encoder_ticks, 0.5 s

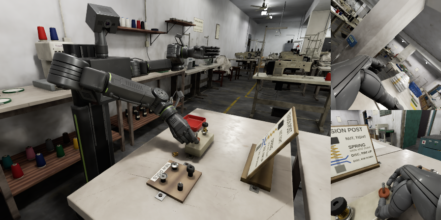R joints 106 33 -121 99 -142 62 -24, 659 -136 48, 55 40 -73, 62 -78 4, 19, tips 13 17 90, 14 61 91, 5 37 62, -8 34 55, -18 32 50. L joints 94 58 -72 128 17 -78 164, 572 190 338, 85 -52 0, -52 -85 -2, 81, tips 13 10 103, 18 -89 104, 3 -90 105, -11 -90 102, -24 -88 86. Torso joints 620. Base. Camera 841 -642 348, -49 80 -34, 85 52 0
3252,2424,669,3178,429,2752,1780,19,13,17,90,14,61,91,5,37,62,-8,34,55,-18,32,50,3114,2707,1230,3499,2246,1164,3912,81,13,10,103,18,-89,104,3,-90,105,-11,-90,102,-24,-88,86,620,0,0,2048

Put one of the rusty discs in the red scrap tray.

3249,2421,669,3175,426,2751,1782,16,14,22,90,14,57,91,5,36,62,-8,34,56,-18,32,50,3114,2707,1230,3499,2246,1164,3911,81,13,10,103,18,-89,104,3,-90,105,-11,-90,102,-24,-88,86,620,0,0,2048
